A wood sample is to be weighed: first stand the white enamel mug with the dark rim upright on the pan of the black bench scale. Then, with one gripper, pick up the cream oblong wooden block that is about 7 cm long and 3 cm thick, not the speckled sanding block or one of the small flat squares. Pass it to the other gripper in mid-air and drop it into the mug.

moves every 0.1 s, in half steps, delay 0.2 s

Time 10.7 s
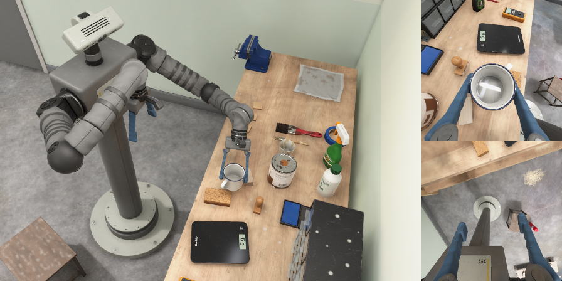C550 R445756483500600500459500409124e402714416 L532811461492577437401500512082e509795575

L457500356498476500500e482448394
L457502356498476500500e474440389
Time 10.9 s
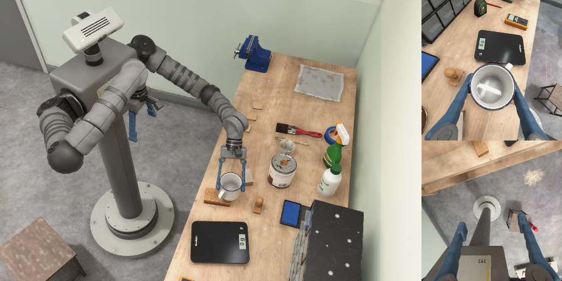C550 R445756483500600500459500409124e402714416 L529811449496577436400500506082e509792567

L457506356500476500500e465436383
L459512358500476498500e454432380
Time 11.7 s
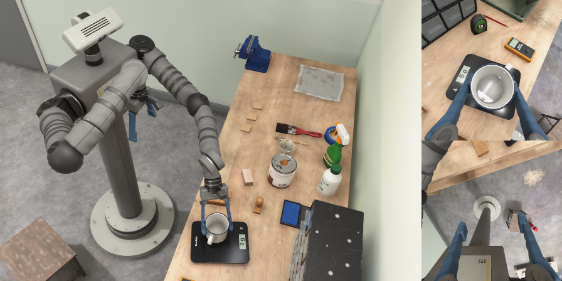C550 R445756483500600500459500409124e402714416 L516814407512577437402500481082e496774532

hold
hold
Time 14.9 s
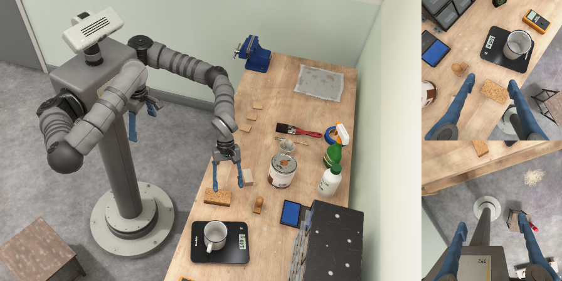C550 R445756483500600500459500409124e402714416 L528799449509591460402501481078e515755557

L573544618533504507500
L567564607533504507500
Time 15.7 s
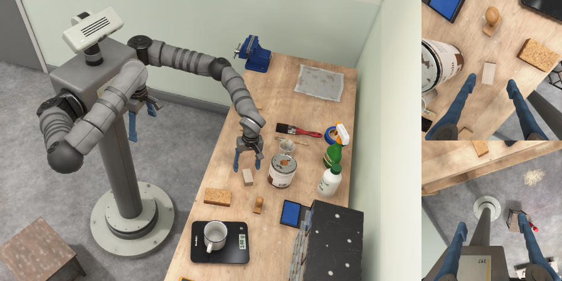C550 R445756483500600500459500409124e402714416 L548816483501600494401500484077e518752565

hold
L500502500
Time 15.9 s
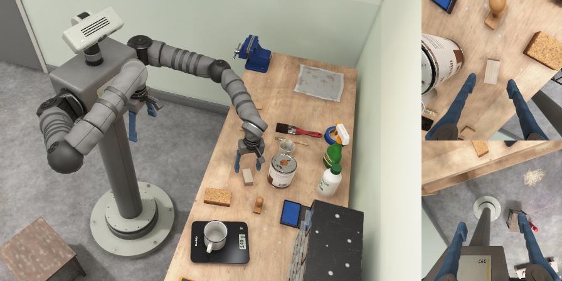C550 R445756483500600500459500409124e402714416 L549820485500600499401499485077e518753563

hold
hold
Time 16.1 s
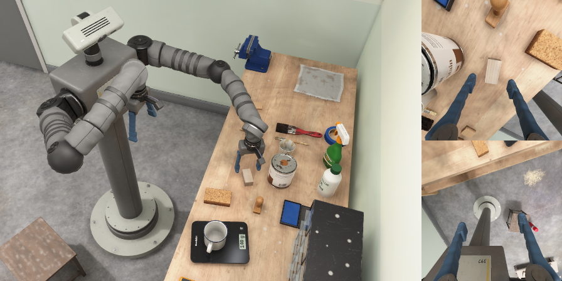C550 R445756483500600500459500409124e402714416 L550820485500600500401500485077e518753562

hold
L500510500
L500524500
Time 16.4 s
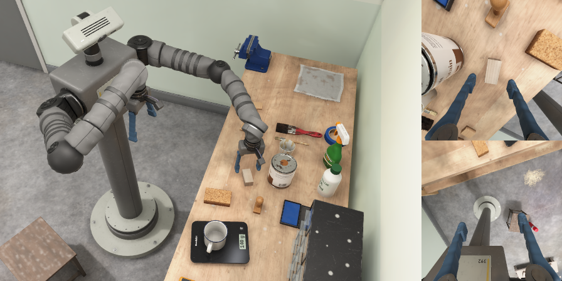C550 R445756483500600500459500409124e402714416 L550820485500600500401500485077e518753562

L500544500
L500558500
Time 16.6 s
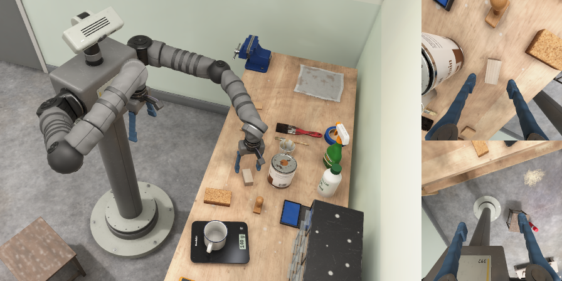C550 R445756483500600500459500409124e402714416 L550821485500600500401500485077e518753562

L498556500
L500546500
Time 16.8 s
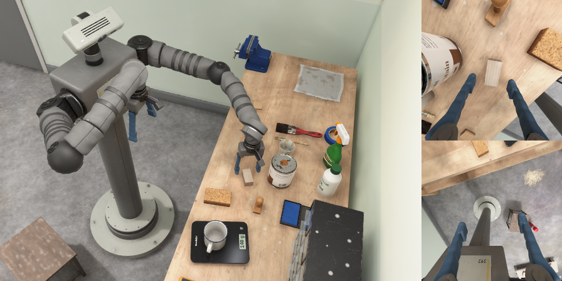C550 R445756483500600500459500409124e402714416 L550824485500600500401500485077e518755562

L500528500
hold
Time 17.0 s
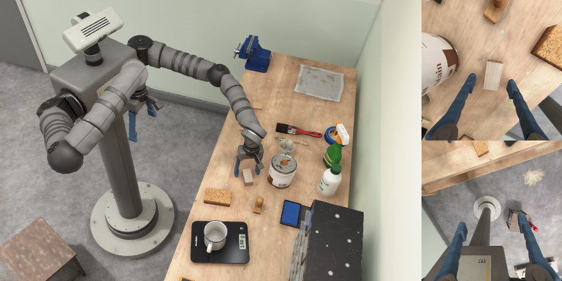C550 R445756483500600500459500409124e402714416 L550829485500600500401500485077e517757562

hold
L500500500500500500460
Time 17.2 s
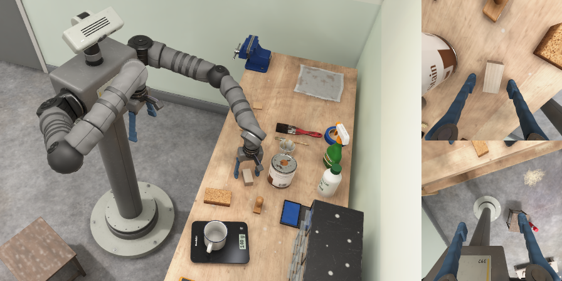C550 R445756483500600500459500409124e402714416 L550832485500600500401500485077e517759562

L500500500500500500460
L500500500500500500460
hold
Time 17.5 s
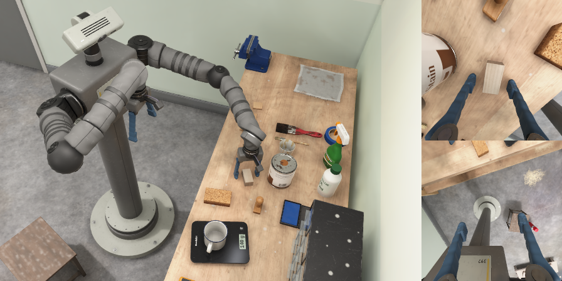C550 R445756483500600500459500409124e402714416 L550832485500600500401500485077e517759562

L500500500500500500460
L500500500500500500462
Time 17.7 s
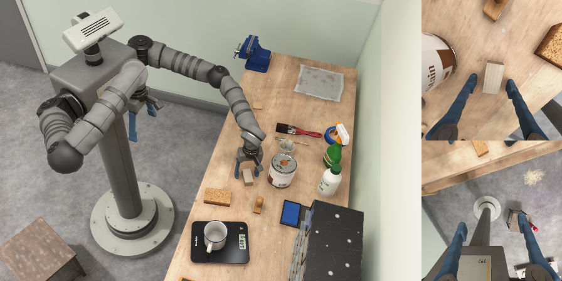C550 R445756483500600500459500409124e402714416 L550832485500600500401500485062e517759562

hold
hold
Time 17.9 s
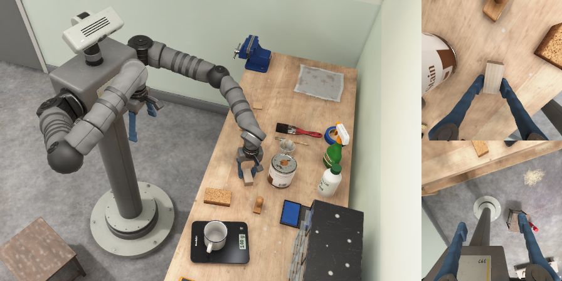C550 R445756483500600500459500409124e402714416 L550832485500600500401500485037e517759562

hold
hold
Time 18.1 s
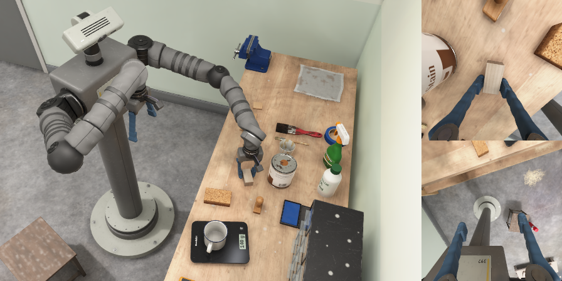C550 R445756483500600500459500409124e402714416 L550832485500600500401500485037e517759562

hold
hold
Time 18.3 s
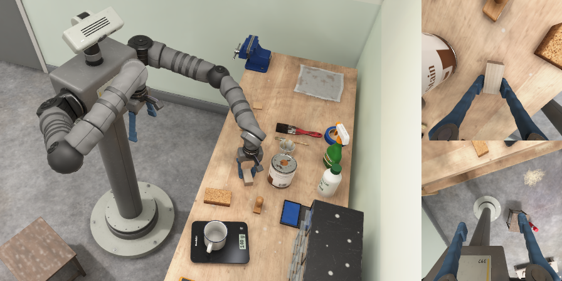C550 R445756483500600500459500409124e402714416 L550832485500600500401500485035e517759562

R511504496503502496460 L500488500
R524508487507504491460 L500474500
R551516473515508484460 L500452498498502500500e503482507
R575524459520510477460 L498438498494506501500
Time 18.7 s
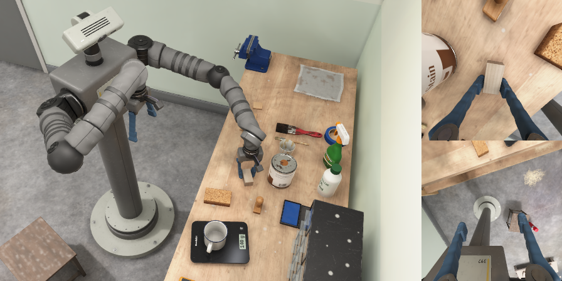C550 R446756483500600500459500409124e402714416 L550832485500600500401500485035e517759562

R597530446522510473466 L497426493485514504500
R613536438523512471500 L496424487477522505500
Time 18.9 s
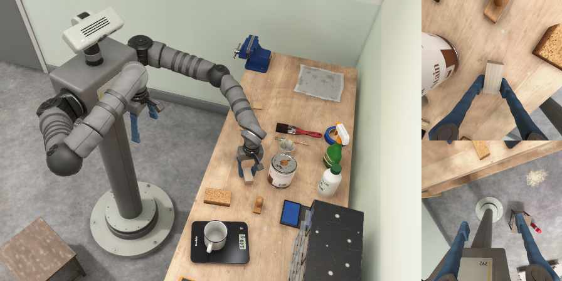C550 R449757482504600503458505409100e401717414 L550829485500600499401500485035e517758562

R619538433523512471500 L490426472471528508500
R624540432523512471500 L484432459469532507500
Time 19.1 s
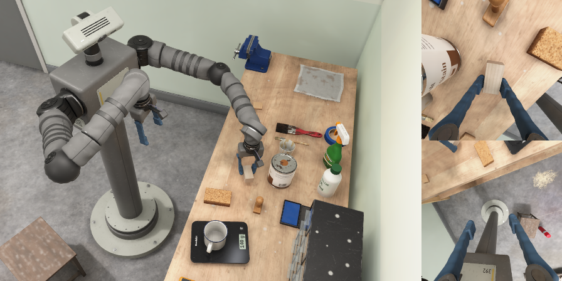C550 R456759478510599509456513411084e399722411 L549823485500600497401499488035e518756564

R624540430523512471500 L478440446466534509500
R624540430523512471500 L477446440464534509500
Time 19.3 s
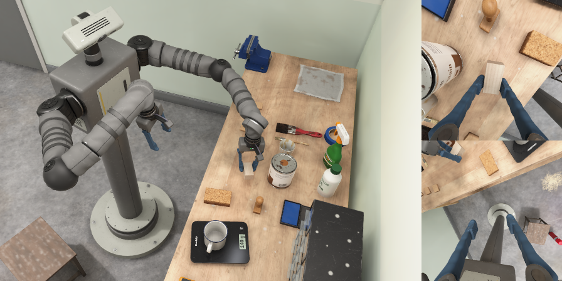C550 R467763472520597517454524415066e396731407 L549816482497599487400496497035e519754568

R626538430521514469500 L475452438464532509500
R626538430521514469500e505582493 L474456433464532509500
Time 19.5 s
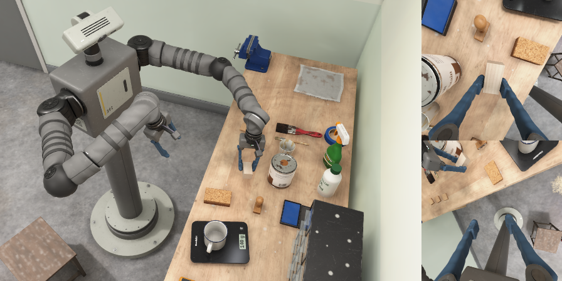C550 R477766467528594522454533418066e396737406 L547811478493598479400495507035e520754569

R626538430523514469500 L472458431465532507500
R624540430523512469500 L470460429465534507500
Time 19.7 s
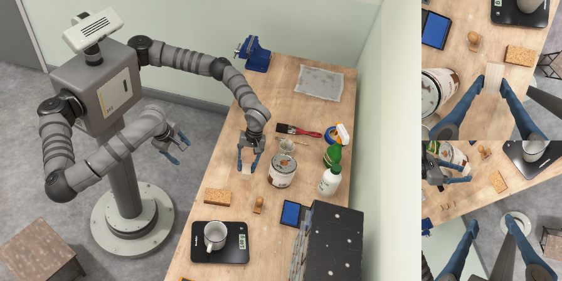C550 R484769462533591526454539421066e396740406 L545808474490596473401493514035e520754569

R626538430523512469500 L468462428463534506500
R624538430523514469500 L468464428464534509500
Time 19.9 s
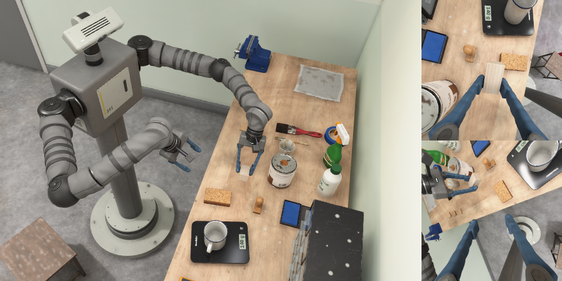C550 R494771457541586530454548425066e397746405 L543805469485592465403493524035e519755567

R617536433523514471500 L470464429464532509500
R608532440523514471500 L470464431464530509500
